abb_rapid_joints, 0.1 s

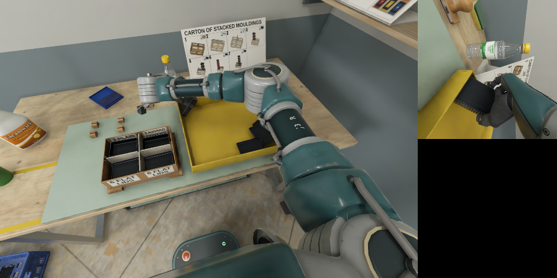R joints 83 15 -98 79 34 -97 52, 651 -78 111, 0 -68 -74, 100 0 1, 43, tips 14 9 124, 15 88 126, 6 45 63, -10 43 56, -22 42 51. Torso joints 648. Base. Camera 124 -21 577, 54 -15 -83, -26 -97 0
MoveAbsJ [83.5,14.5,-98.2,78.7,34.1,-97.1,52.4], vmax, fine, tool0;
g_MoveTo 42.9;
Set_thumb [14.1,8.6,124.4];
Set_index [14.7,88.1,125.6];
Set_middle [6.3,44.8,62.8];
Set_ring [-10.3,42.9,56.2];
Set_little [-21.9,41.6,51.3];
Set_torso [647.8];
Set_base [0.0,0.0,0.0];

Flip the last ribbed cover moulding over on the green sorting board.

MoveAbsJ [84.3,10.7,-96.9,76.3,34.9,-99.0,51.5], vmax, fine, tool0;
g_MoveTo 27.6;
Set_thumb [14.6,21.5,123.5];
Set_index [16.3,75.1,125.7];
Set_ring [-10.5,43.3,56.0];
Set_little [-21.2,40.7,52.1];
Set_base [0.1,0.0,0.0];
